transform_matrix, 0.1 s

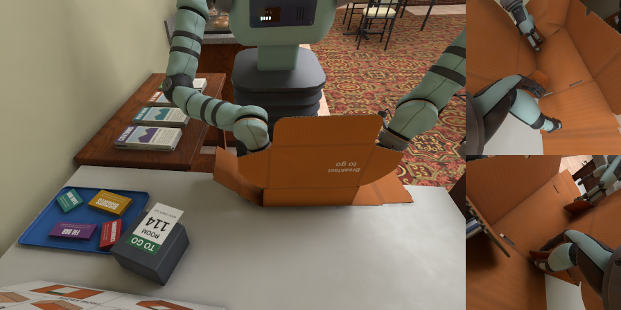R 440 -45 807, 13 -31 -94, 8 95 -30, 18, tips 12 35 104, 17 46 105, 6 85 105. L 417 212 827, -7 12 -99, -47 87 14, 59, tips 13 -3 104, 18 -76 105, 3 -74 105. Base. Camera 894 -72 1324, -75 -9 -66, -7 100 -6
right matrix: -0.988 0.082 0.132 0.440 0.038 0.951 -0.306 -0.045 -0.150 -0.297 -0.943 0.807; gripper: 0.018; thumb: 0.012 0.035 0.104; index: 0.017 0.046 0.105; middle: 0.006 0.085 0.105
left matrix: -0.878 -0.473 -0.071 0.417 -0.479 0.870 0.121 0.212 0.004 0.140 -0.990 0.827; gripper: 0.059; thumb: 0.013 -0.003 0.104; index: 0.018 -0.076 0.105; middle: 0.003 -0.074 0.105
base: 0.000 0.000 0.000

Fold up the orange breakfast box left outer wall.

right matrix: -0.990 0.074 0.119 0.439 0.030 0.940 -0.340 -0.049 -0.137 -0.333 -0.933 0.798; gripper: 0.003; thumb: 0.012 0.051 0.097; index: 0.017 0.037 0.101; middle: 0.007 0.091 0.106
left matrix: -0.879 -0.471 -0.073 0.417 -0.476 0.871 0.119 0.192 0.008 0.139 -0.990 0.827; gripper: 0.060; index: 0.018 -0.075 0.106; middle: 0.004 -0.076 0.105
